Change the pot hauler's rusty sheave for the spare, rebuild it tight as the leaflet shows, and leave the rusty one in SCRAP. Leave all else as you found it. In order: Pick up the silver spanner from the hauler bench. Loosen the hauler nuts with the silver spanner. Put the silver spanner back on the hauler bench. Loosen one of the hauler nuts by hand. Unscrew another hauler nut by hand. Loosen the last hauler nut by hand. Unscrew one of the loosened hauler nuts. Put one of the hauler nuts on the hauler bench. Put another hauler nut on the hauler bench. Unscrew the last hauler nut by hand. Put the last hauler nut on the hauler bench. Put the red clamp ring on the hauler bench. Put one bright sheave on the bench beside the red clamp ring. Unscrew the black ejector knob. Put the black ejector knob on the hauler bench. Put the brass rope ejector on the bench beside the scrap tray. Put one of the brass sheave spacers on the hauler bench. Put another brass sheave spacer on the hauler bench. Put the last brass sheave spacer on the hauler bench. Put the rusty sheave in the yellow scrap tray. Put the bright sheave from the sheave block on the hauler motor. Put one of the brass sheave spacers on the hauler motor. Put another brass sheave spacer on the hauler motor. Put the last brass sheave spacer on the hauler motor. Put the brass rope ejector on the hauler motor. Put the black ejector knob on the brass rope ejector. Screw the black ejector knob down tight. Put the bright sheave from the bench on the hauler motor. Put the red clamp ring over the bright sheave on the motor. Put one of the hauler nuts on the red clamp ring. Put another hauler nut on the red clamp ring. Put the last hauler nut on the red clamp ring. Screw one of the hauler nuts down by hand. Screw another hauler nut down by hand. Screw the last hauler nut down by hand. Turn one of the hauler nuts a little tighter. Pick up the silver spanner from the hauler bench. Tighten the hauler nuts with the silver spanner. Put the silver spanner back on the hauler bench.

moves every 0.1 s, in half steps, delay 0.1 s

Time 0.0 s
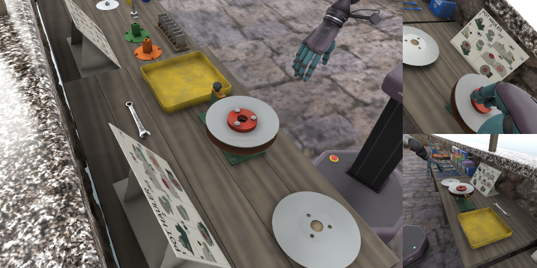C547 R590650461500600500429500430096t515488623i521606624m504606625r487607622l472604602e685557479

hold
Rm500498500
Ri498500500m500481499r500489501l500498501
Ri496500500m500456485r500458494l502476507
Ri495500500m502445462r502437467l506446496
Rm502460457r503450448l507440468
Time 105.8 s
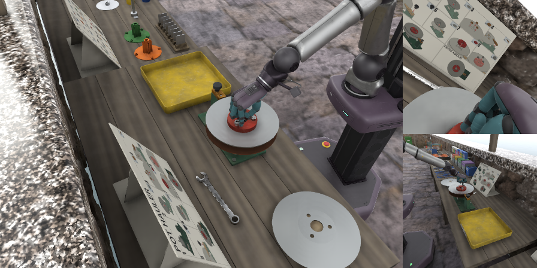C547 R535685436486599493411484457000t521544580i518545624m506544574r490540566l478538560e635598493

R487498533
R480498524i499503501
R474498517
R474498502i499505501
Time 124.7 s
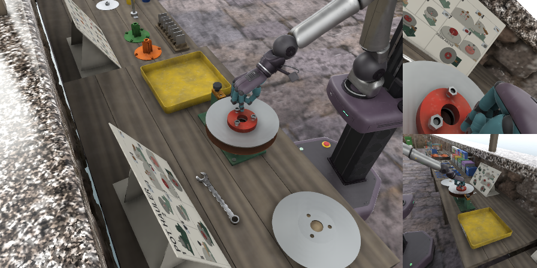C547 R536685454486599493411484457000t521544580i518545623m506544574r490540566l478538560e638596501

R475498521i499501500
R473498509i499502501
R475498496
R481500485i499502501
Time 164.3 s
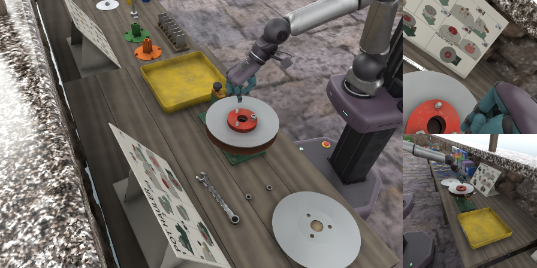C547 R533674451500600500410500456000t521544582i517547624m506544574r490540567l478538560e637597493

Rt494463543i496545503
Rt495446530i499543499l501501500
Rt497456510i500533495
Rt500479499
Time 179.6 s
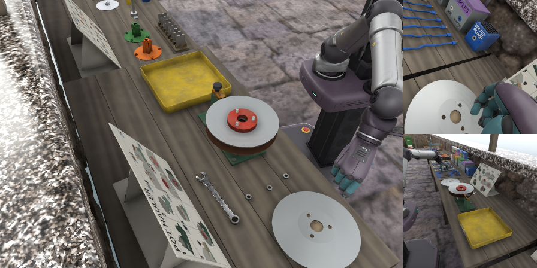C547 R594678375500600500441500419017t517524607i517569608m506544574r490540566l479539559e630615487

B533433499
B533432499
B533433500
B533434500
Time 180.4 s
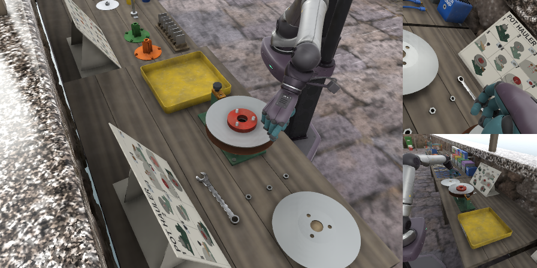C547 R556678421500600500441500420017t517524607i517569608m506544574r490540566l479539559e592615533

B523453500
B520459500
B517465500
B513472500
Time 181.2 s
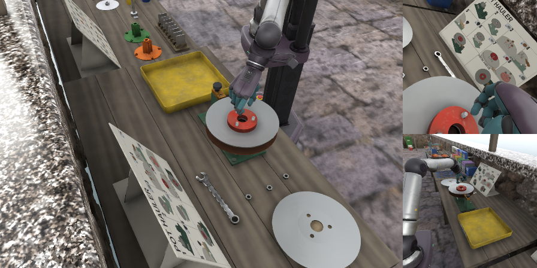C547 R537678444500600500441500420017t517524607i517569608m506544574r490540566l479539559e576615552

hold
hold
hold
Ri500501500
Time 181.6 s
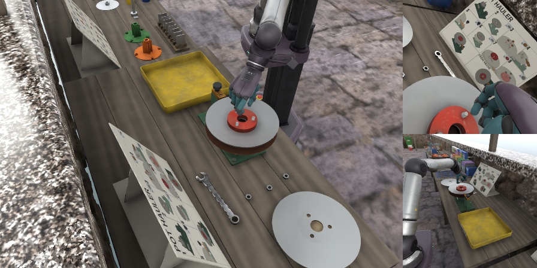C547 R538678443500600500441500420017t517524607i517569608m506544574r490540566l479539559e576615553

Rt500495506i499509504m500501506r500500502l500500501
Rt500478514i499530508m498514527r499503518l500499507
Rt500458511i502544504m497550540r497527543l498509532
Rt497449495i505548494m498571529r496568542l494544544
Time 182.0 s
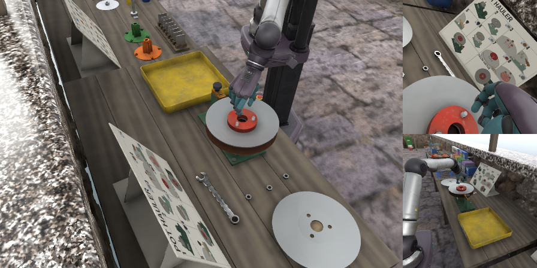C547 R538678444500600500441500420044t517511618i516590616m505551593r490541578l479537565e576615553

Rt497462486m500566507r497580519l488580520
Rt496481487i503515493m501537494r501557497l492575491
Rt500494494m500518493l496539482
Rt501498498m500508496r501512494l502510490
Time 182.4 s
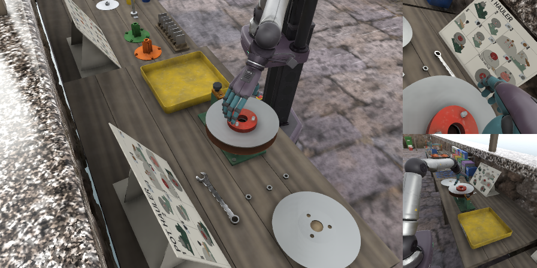C547 R538678444500600500441500420096t514465608i521629608m504623612r487619611l469612596e576615553

R502502502t502504504i500493506m500495506r500498504l504492507
R500518502t501512509i500488510m500489510r500492508l503490509
R500534502t500512509i500488510m500488510r500489509l501494505
R500548502t500511507i500491506m500494504r500495504l500499501
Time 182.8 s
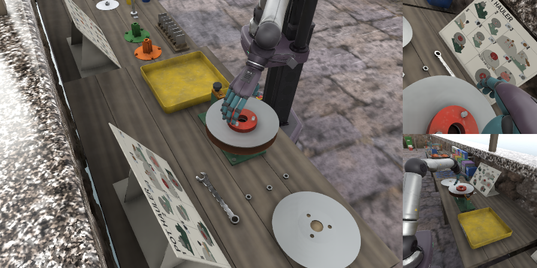C547 R538679444500600500441500420096t515468611i521624613m504623615r488623611l472612597e576615553

R500550502i500494504m500494503r500495503l499502499
R500546502t500504502i500496502
R500536502t500501501i500497501m500497501
R500524502t500513504i500487504m500493502
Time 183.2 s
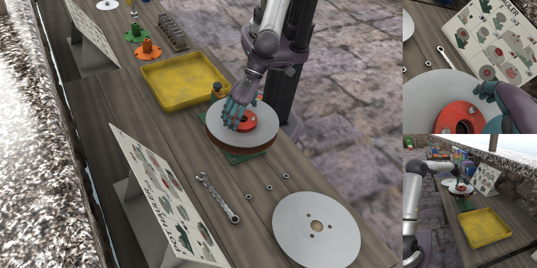C547 R538686443500600500441500420096t515480618i521614619m504614621r488615617l472611598e576616551

Rt500498499i500501500m500500501
Rt500507502i500498501m500498501
Rt500494498i500506498m500503499
Rm500502499
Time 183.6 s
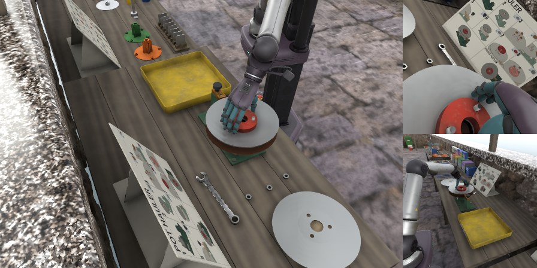C547 R537690443500600500441500420096t515485621i521610621m504611622r488614617l472611598e577617551

Rt500495498
Rt500504503i500495504m500493504r500493504l500489507
Rt500511505i500489505m500488504r500488504l501486509
Rt500512505i500488505m500488503r500488503
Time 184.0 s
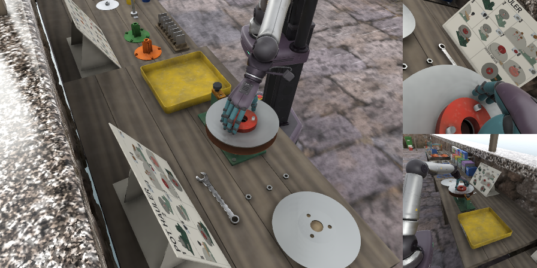C547 R537690443500600500441500420096t515481620i521612621m504612622r488613618l472608600e577617551

Rt500512502i500489502m500489501r500490501
Rt500498499m500494500r500494500
Rt500498499i500499500m500499500r500495500
Rt500513503i499494502m500496501
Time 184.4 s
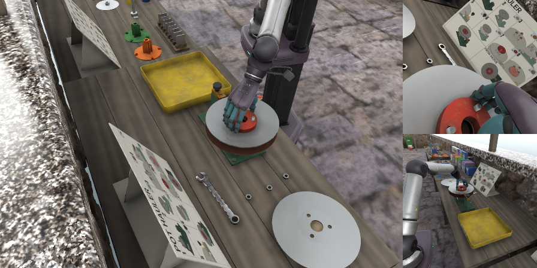C547 R538690443500600500441500420094t515490623i521599625m504600625r488598621l473597606e577617551

Rt500529505i499486503m500493501
Rt501537503i499481502m500489500
Rm500489500r500493501
Rt501537503i500477501m501485500l500496502
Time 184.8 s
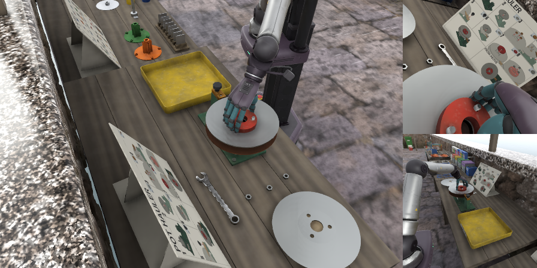C547 R538689443500600500441500420091t515493624i521598626m504600625r488597621l473597606e577617551

hold
Rl500497501
Rt500539503i499480501m500487500
hold
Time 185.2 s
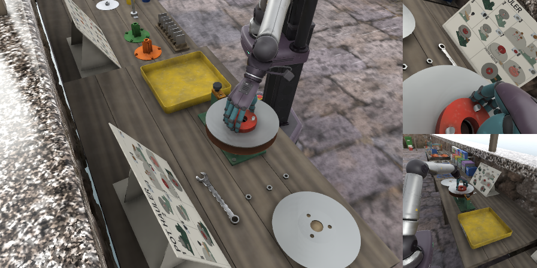C547 R537689443500600500441500420091t516491624i522596626m504599625r488595622l473592608e576617550

hold
R501484504
R501466504
R500448502
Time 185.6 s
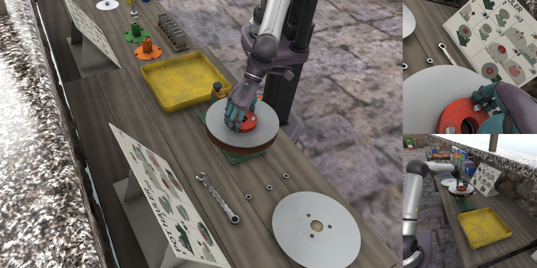C547 R538689444500600501441501420091t516492624i521597626m503599625r488595622l473589609e576617551

R497436505t498538503i499479501
R476442516498504500500
R451450531498506500500
R418466553500510500500
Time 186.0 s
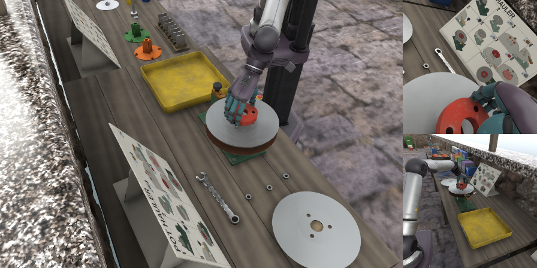C547 R535680445500600500440500420091t515491624i521596626m503599625r487595622l473589609e575615553

R396478567500510500500
R381488575500510500500
R374494579500510500500
R372496581500510502500
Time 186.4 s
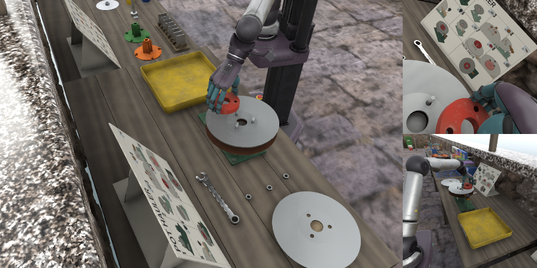C547 R518678455500600500435500424091t515491624i521596626m503599625r487595622l473589609e569611559

R370496581500512502500
R372496581500512502500
R370496581500512500500
R370496583500510500500
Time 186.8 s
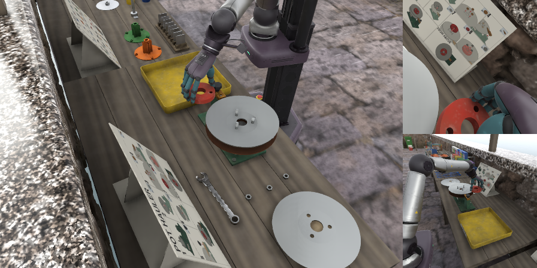C547 R500678466500600500431500427091t515491624i521596626m503599625r487595622l473590609e564609562

R370498583500510500500
R370496581500510500500
R372496581500512500500
R370496581500512502500
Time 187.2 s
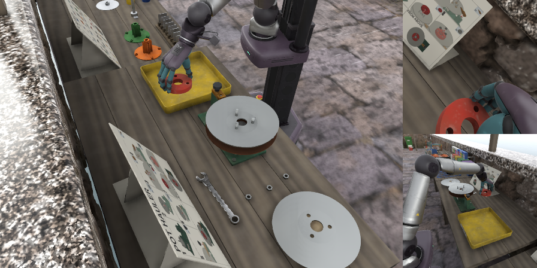C547 R480678479500600500428500431091t515491624i521596626m503599625r487595622l473590609e555608566

R372498581500512502500
R372496581500510502500
R370496583498510500500
R370496583500510500500
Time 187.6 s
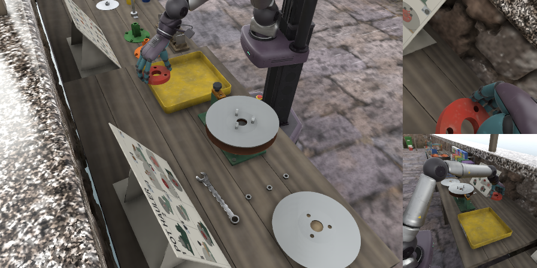C547 R460678491500600500423500436091t515491624i521596626m503599625r487595622l473590609e546610569

R370496583498512500500
R372496581500512502500
R370496581500512502500
R370496581500510502500
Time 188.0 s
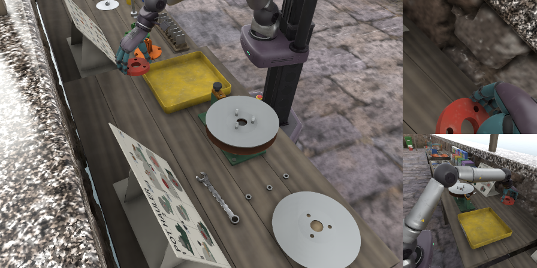C547 R437678505500600500419500441091t515491624i521596626m503599625r487595622l473590609e532616572

R370498583500510500500t498537503m502487500
R372500583498510500500
R374508581498512500500
R391538572498512500500
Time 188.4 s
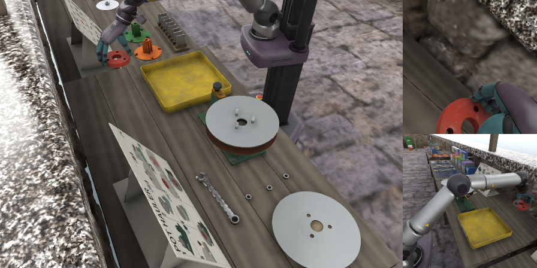C547 R417678518500600500416500446091t514491624i522596626m504599625r488595622l473590609e518627575

R411572558500514500500
R442608538500514502500
R469630522500512502500t500537503i498479501m500487500r501494500
R490638510500512502500e492530479
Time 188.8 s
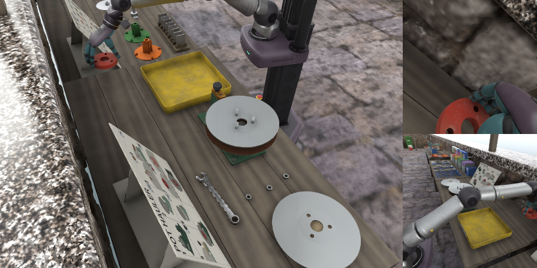C547 R406690525500600500413500451091t514491624i522596626m504599625r488595622l473591609e510636577

R499636504500510500500e494532477
R502616502500508500500e494532477
R503594504500506500500
R503570504500504502500
